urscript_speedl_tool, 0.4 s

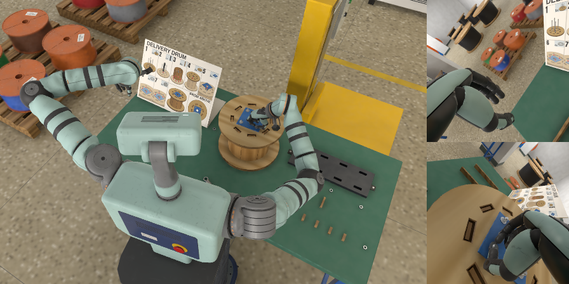R 159 1091 839, 0 100 -1, -87 0 50, 5, tips 15 26 90, 15 49 92, 6 36 58. L -351 941 902, 0 100 0, 72 0 -69, 27, tips 13 -20 104, 18 -59 105, 3 -59 105. Base. Camera 1289, -1 82 57, 100 1 0

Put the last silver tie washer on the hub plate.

speedl(in_tool([-0.001, 0.002, 0.016, 0.00, 0.00, 0.00]), a=5) # right
rq_move(251) # right
set_thumb([0.000, 0.000, 0.000]) # right
set_index([0.000, 0.000, 0.000]) # right
set_middle([0.000, 0.000, 0.000]) # right
speedl(in_tool([0.000, 0.000, 0.000, 0.00, 0.00, 0.00]), a=5) # left
rq_move(171) # left
set_thumb([0.000, 0.000, 0.000]) # left
set_index([0.000, 0.000, 0.000]) # left
set_middle([0.000, 0.000, 0.000]) # left
set_base([0.000, 0.000, 0.000])
